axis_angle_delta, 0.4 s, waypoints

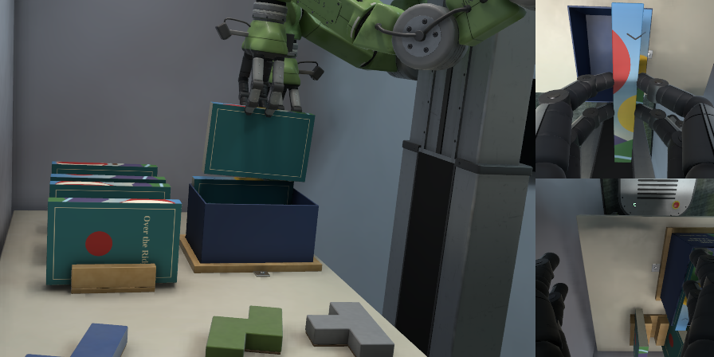R 200 -190 205, 0 0 -100, -4 100 0, 126, tips 18 -74 147, 18 74 147, -18 74 147, -18 -74 147. L 291 -28 266, 5 -1 -100, 0 -100 1, 17, tips 19 17 145, 18 -17 146, -18 -17 145, -18 17 145. Camera 617 1116 372, -29 -94 -19, -96 28 9

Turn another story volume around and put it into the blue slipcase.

right position: 0.0 0.0 0.0
left position: -0.5 -0.1 -3.0; rotation: -0.34 0.71 0.62 0.1; gripper: 0.2; thumb: 0.0 -2.5 -1.3; index: 0.0 3.6 -2.1; middle: 0.0 3.5 -2.0; ring: 0.0 -3.6 -2.1
